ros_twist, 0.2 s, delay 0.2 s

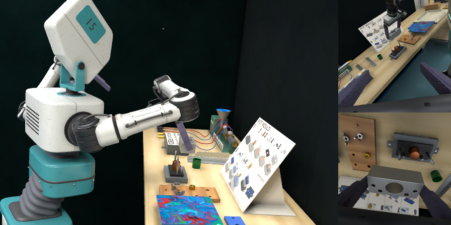R 517 -122 1068, 39 -23 -89, 49 87 -1, 120. L 314 341 1199, 42 -77 -48, -91 -35 -22, 128. Base. Camera -412 -1364 1493, 54 82 -19, 84 -54 8

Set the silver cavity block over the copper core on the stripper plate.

right_twist: {linear: {x: 0.001, y: 0.082, z: -0.071}, angular: {x: 0.02, y: 0.04, z: 0.07}}
right_gripper: {position: 0.110}
left_twist: {linear: {x: 0.000, y: 0.000, z: 0.000}, angular: {x: 0.00, y: 0.00, z: 0.00}}
left_gripper: {position: 0.128}
cmd_vel: {linear: {x: 0.000, y: 0.000}, angular: {z: 0.00}}
